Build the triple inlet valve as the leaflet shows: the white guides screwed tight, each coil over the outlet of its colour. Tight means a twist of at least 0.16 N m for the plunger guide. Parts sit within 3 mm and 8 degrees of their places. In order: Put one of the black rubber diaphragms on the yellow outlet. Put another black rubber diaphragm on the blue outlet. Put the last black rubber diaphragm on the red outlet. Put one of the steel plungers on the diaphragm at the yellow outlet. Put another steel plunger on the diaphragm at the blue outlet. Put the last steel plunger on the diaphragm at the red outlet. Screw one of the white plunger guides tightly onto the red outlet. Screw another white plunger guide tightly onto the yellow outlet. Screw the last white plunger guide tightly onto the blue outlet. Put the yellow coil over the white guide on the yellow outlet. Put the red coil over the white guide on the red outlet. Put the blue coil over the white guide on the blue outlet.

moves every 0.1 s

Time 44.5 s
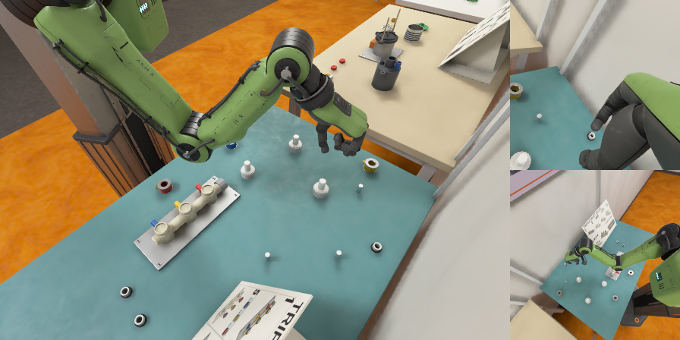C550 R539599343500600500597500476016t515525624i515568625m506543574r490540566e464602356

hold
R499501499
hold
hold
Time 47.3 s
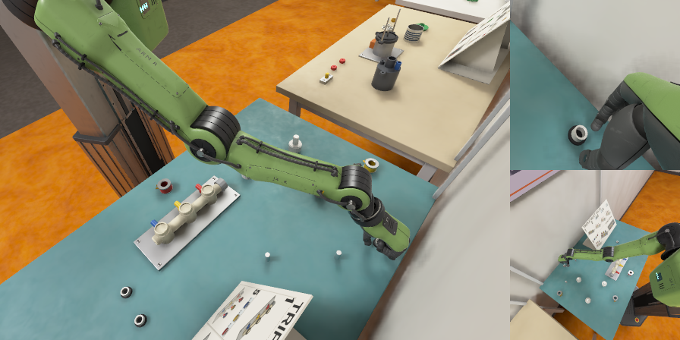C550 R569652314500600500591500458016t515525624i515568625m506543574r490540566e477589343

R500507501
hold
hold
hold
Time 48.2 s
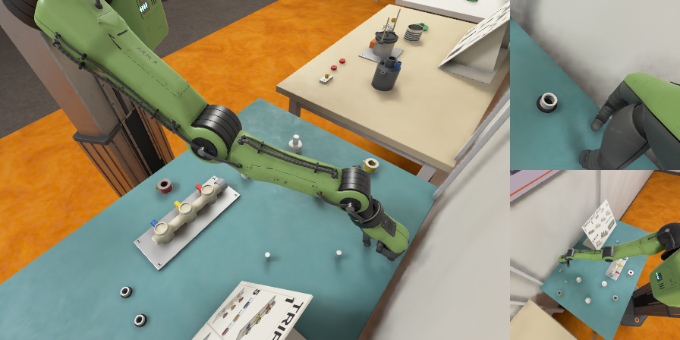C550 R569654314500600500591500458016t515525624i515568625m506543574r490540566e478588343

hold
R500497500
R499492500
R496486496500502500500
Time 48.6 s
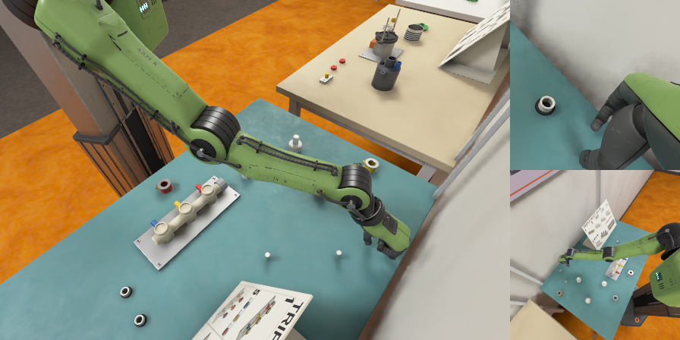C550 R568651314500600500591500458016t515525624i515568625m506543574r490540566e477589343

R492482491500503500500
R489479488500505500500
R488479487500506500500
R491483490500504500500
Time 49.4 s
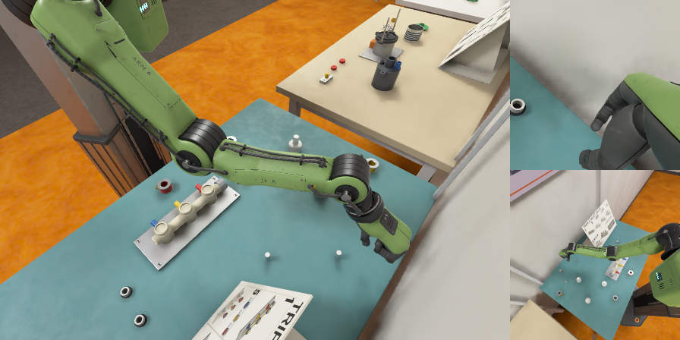C550 R562640308500600500586500450016t515525624i515568625m506543574r490540566e470594340

hold
B500500502
B500500511
B500500528
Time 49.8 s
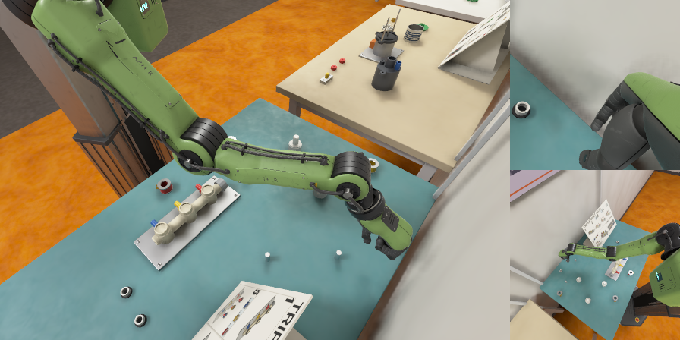C550 R564640311500600500587500452016t515525624i515568625m506543574r490540566e471594341

R501501502 B500500545
B500500555
R501501502 B500500555
B500500545
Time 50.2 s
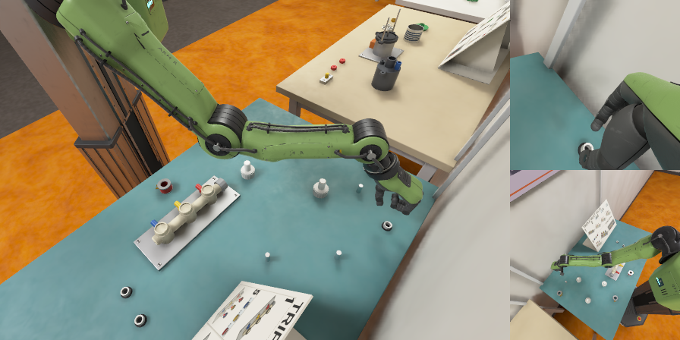C550 R579640337500600500594500466016t515525624i515568625m506543574r490540566e481594351

R500501499 B500500527
R499501498500500500500
R499501498
hold
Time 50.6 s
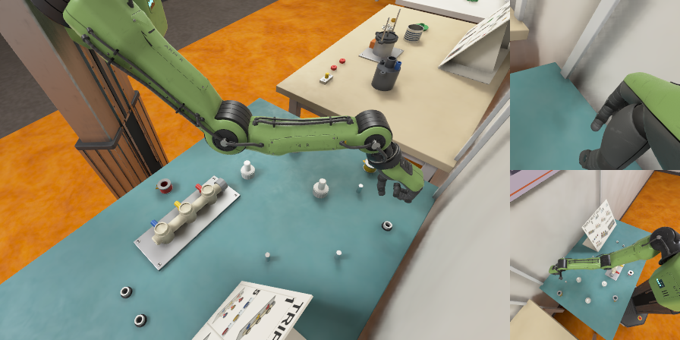C550 R581640342500600500595500469016t515525624i515568625m506543574r490540566e484594354

hold
hold
R500503494500502500500
R499505485500504500500
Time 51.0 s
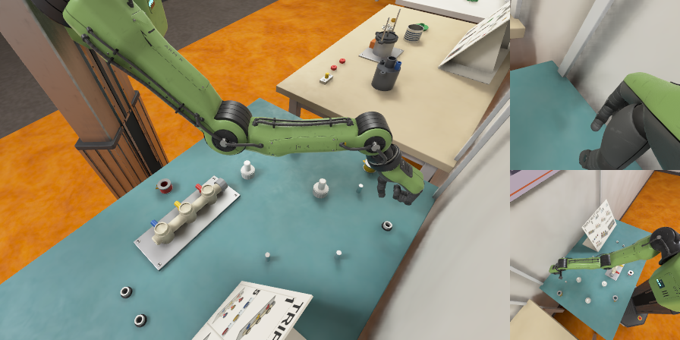C550 R581640340500600500594500467016t515525624i515568625m506543574r490540566e484593353

R499507476500506500500
R498509472500507500500
R498507477500506500500
R499505485500504500500
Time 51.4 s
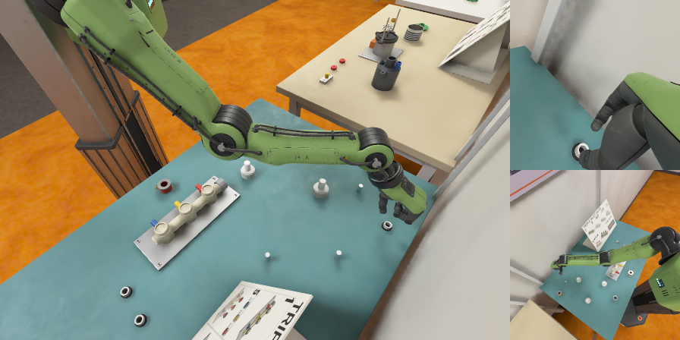C550 R580643330500600500591500459016t515525624i515568625m506543574r490540566e484592349

R500502492
hold
hold
hold
R499507500
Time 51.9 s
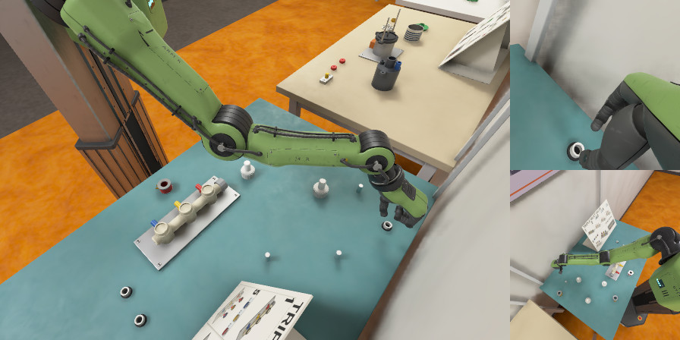C550 R580643328500600500591500458016t515525624i515568625m506543574r490540566e484592348

R499514500
R499520500500499500500
R500521500
R500517500500499500500
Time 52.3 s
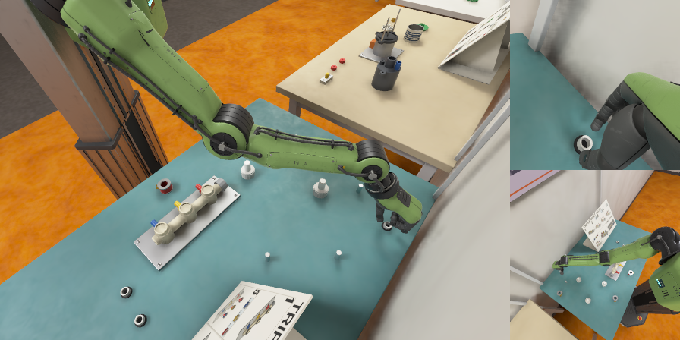C550 R579651328500600500591500459016t515525624i515568625m506543574r490540566e485591349

R499511500
R499506500
hold
hold
Rt500505500i500496500
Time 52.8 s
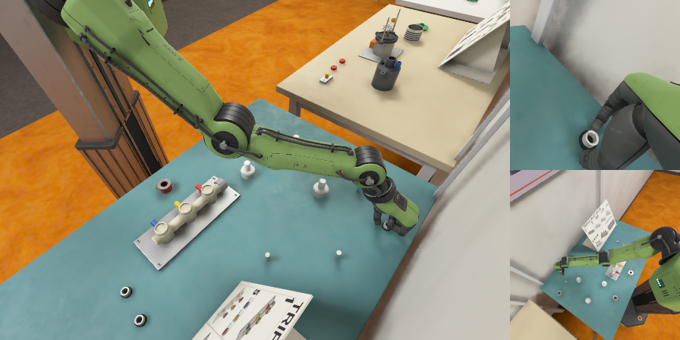C550 R579653328500600500591500459016t515525624i515568625m506543574r490540566e485591349

Rt500506500i500495500
Ri500495500
Rt500505500i500495500
Rt500504500i500495500
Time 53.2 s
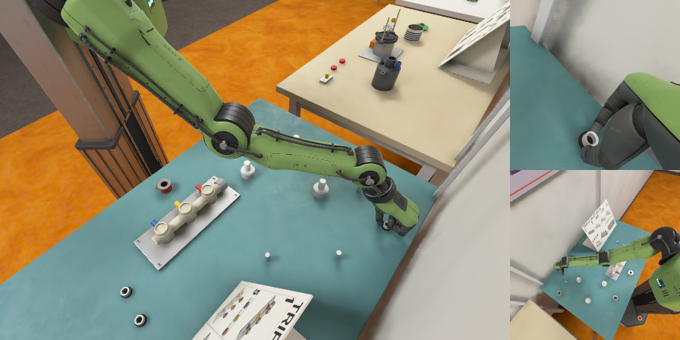C550 R579653328500600500591500459007t515531624i515563626m506543574r490540566e485591349

Rt500501500i500498500
R500502500t501504498i501495498m500500499r500500499
Rt501507497i501493497m500500497r500500497
R500500500t501507498
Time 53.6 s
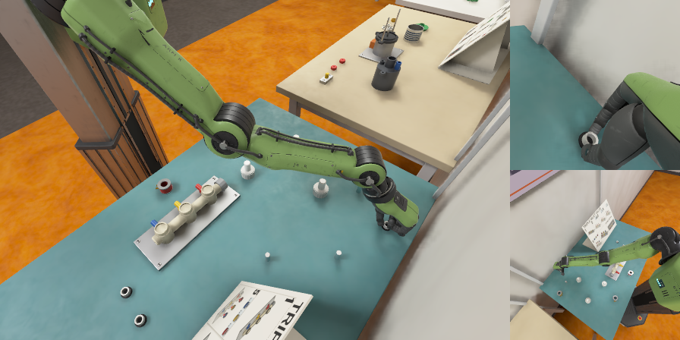C550 R579653328500600500591500459005t515532624i516561625m506544574r490540565e485591349

R500494501t501507499i501494499m500500497r500500497
R498487502i501494499m500500497r500500497
R488481507500501500500m500500497
R476477513t500506498i501493498m500500497r500500497
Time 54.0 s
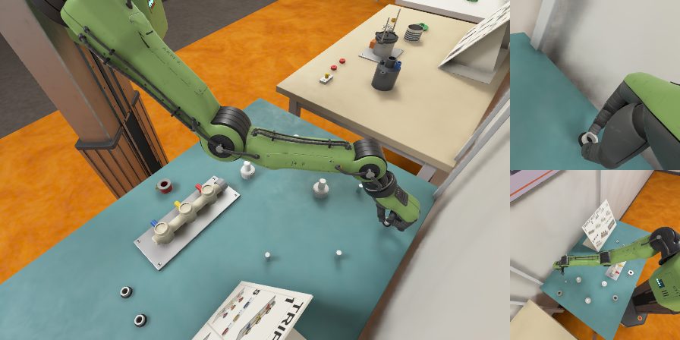C550 R577648329500600500591500459003t515534624i516559625m507544569r490541561e481594349

R464479518500500500500
R457484522500498500500t500507498m500500497r500501498
R454489525500497501500
R454492526500496501500
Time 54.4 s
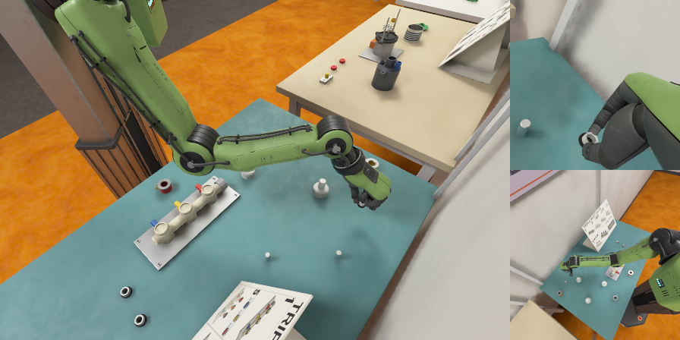C550 R560640339501600500592499461002t515534624i516559625m507544566r490541558e464605349

R454494527500495501500m500501498r500501499
R454494527500494501500
R453493527500493501500
R454494526500492501500
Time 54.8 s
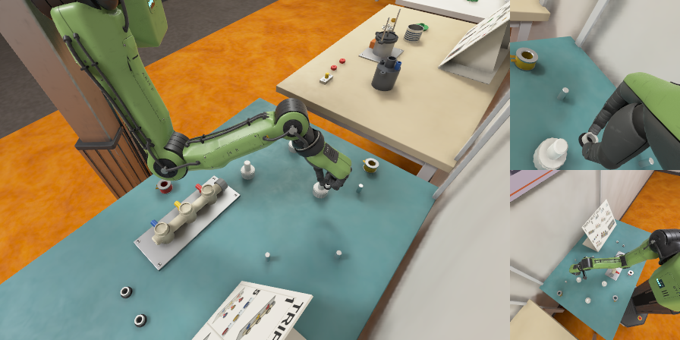C550 R540636350500600500595500469003t515534624i516559625m507545564r490542557e447612352

R458495524500492501500
R464495521501493501500
R475497516501495501500
R484499510500497501500
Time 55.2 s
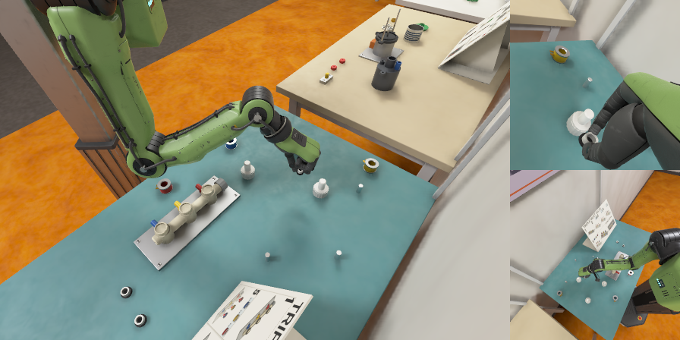C550 R525633359500600500598500479003t515534624i516559625m507545564r490542557e434615356

R493501505500498500500
hold
R500501501
hold
R500501501
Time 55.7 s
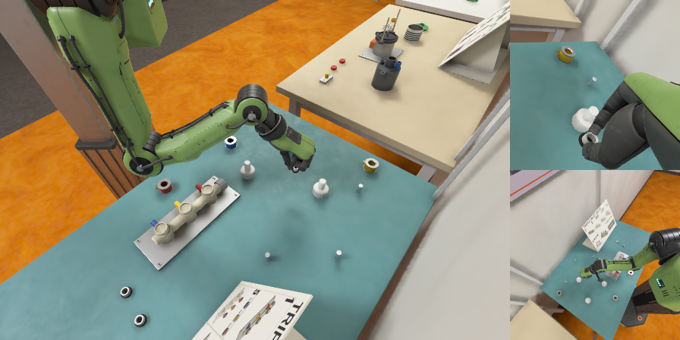C550 R523633360500600500598500480003t515534624i516559625m507545564r490542557e432615357

Rt502506498 B493500494
B481500483
B467501470
B455502459
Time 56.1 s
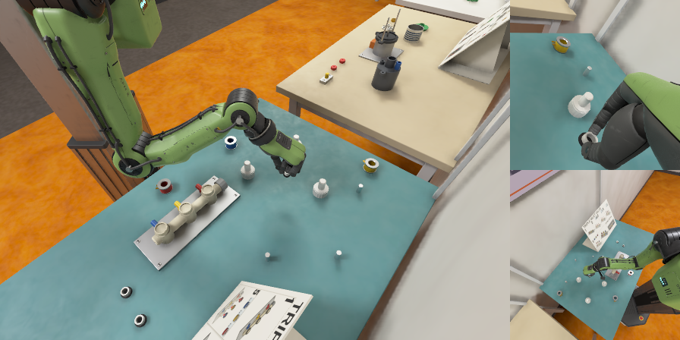C550 R514634355499600500597501476003t516534624i516559625m507545564r490542557e422615357

R495499499 B446502452
B441503449
B441503447
B445502452
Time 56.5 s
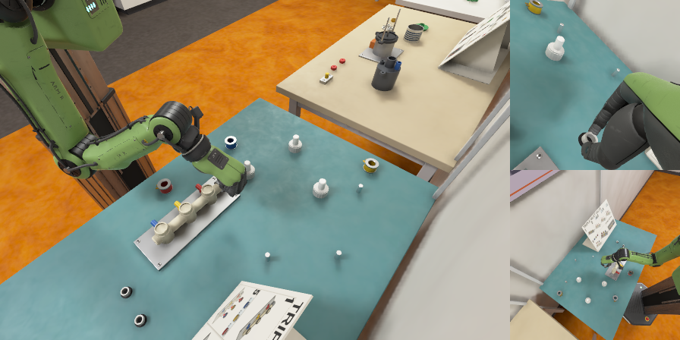C550 R482633343500600500593500463003t516534624i516559625m507545564r490542557e388615357

B452502459
B463501466
B476501478
R504502500
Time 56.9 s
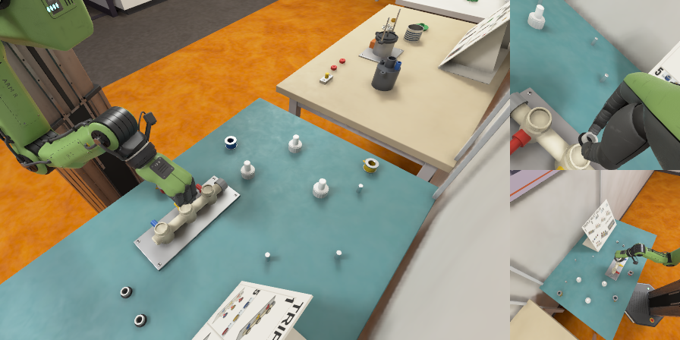C550 R452633337501600500588499452003t516534624i516559625m507545564r490542557e366615361

hold
hold
hold
hold
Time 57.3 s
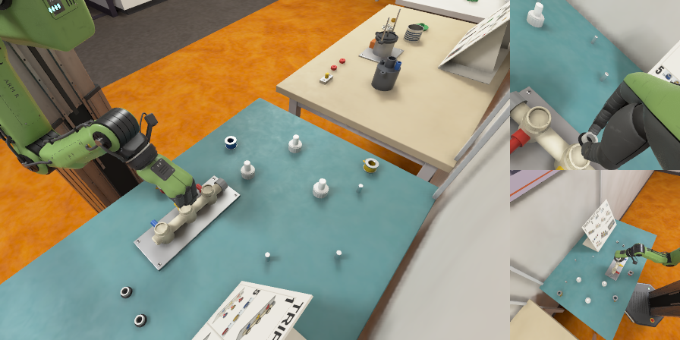C550 R454633337500600500588500452003t516534624i516559625m507545564r490542557e366615361

hold
hold
Rt500506499
hold
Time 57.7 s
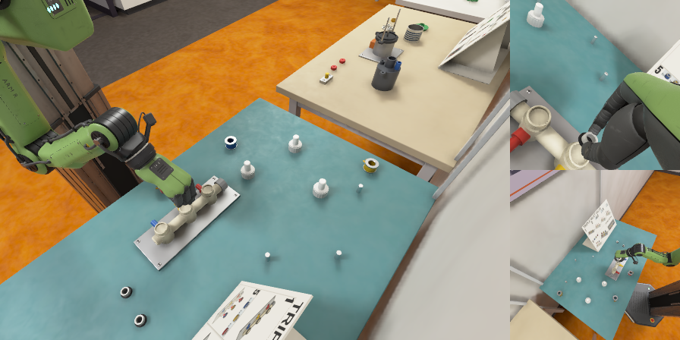C550 R454633337500600500588500452003t516534624i516559625m507545564r490542557e366615361

hold
hold
R500502500
R499504500
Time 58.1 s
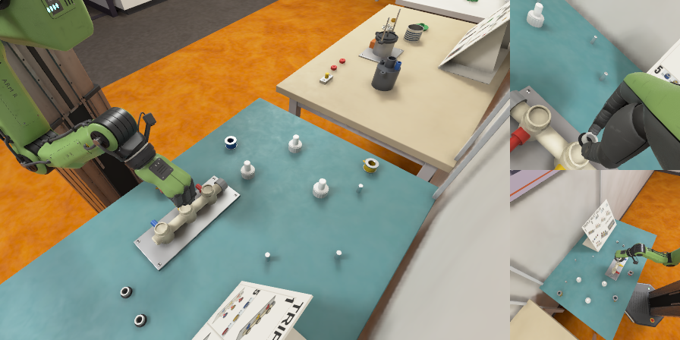C550 R453633337500600500588500452003t515534624i516559625m507545564r490542557e366615361

R498505500
R498505500
R498505499
R498506499499500499500
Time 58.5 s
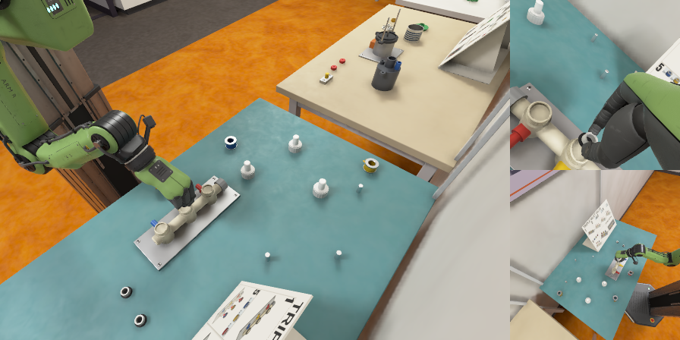C550 R453635336500600500587500452003t515534624i516559625m507545564r490542557e364615361

R498506500
R498506500
R498506500499499500500
R498506500
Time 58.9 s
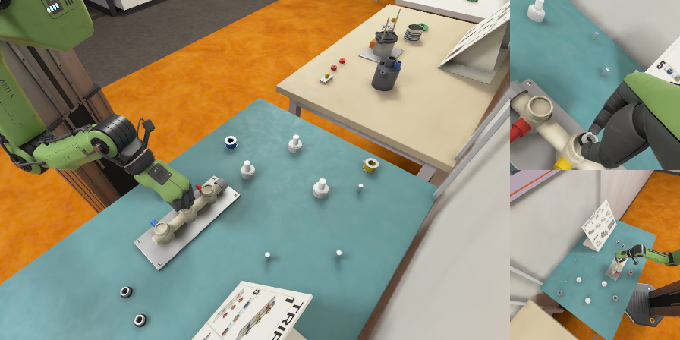C550 R452637336501600499588499452003t515534624i516559625m507545564r490542557e362615361

R499506500
R500505500
R500505500
R500504500
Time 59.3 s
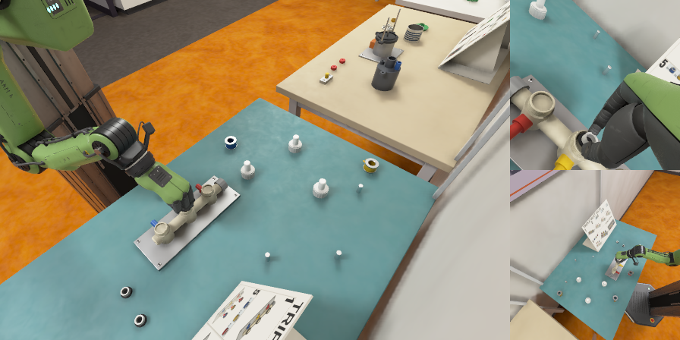C550 R451639336501600499588499453003t515534624i516559625m507545564r490542557e361615362

R500503501
hold
hold
Rt500505499i501495499
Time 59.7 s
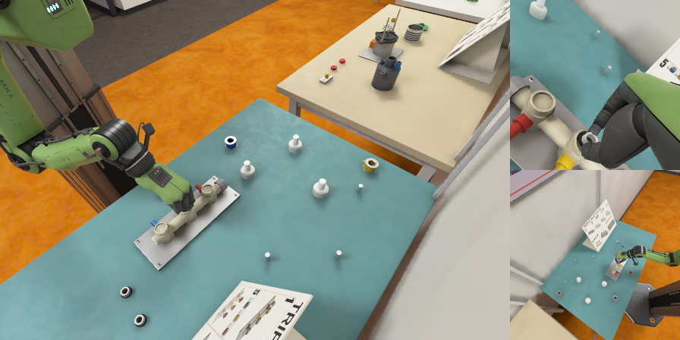C550 R451639336501600499588498453003t515534624i516559625m507545564r490542557e361615362

Rt500502500i500498500
Rt500499500i500501500
Rt500498500i499503500
Rt500497500i499504500
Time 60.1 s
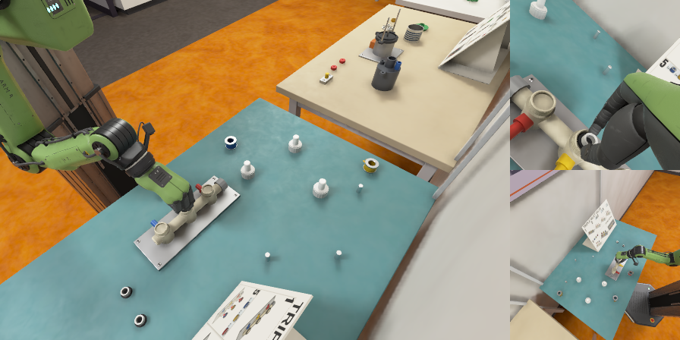C550 R451639336501600499588498453006t515531625i516559625m507545564r490542557e361615362

Rt500497499i499505500
R500502500t500495499i499508500m500501503r500499504
Ri500506500m500499507r500499505
Rt500497500m500499505r500499506
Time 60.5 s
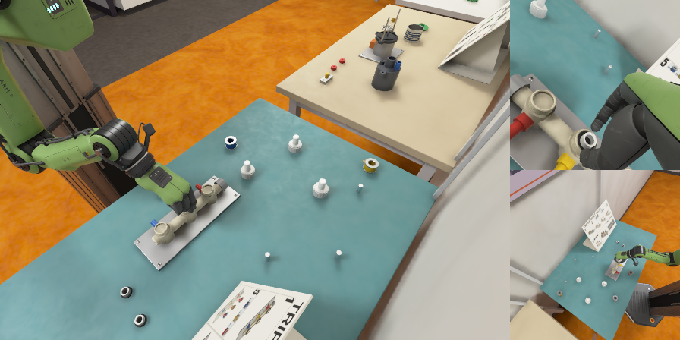C550 R451640336501600499588499453015t515526624i515568625m507544569r490541562e361615362

Rr500499505
R500500500m499500502
R500496500
R500493501500501500500m500500502
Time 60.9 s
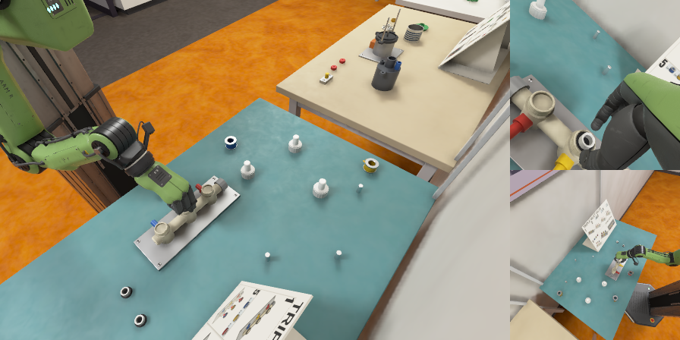C550 R451638336501600499588499452016t515525624i515569625m506544571r490540566e361615362

R496493503501501501500m500500502
R492494505501501501500m500500502
R490498506m500500502
R489502506500499500500
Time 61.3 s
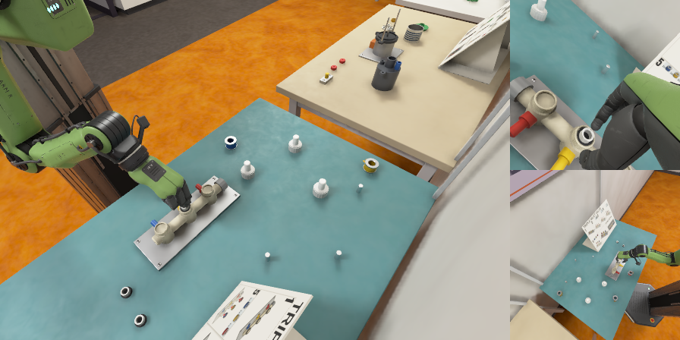C550 R448636338500600500588500452016t515525624i515569625m506544574r490540566e359615362

R493506505
R497507503500499500500
R500506501
hold
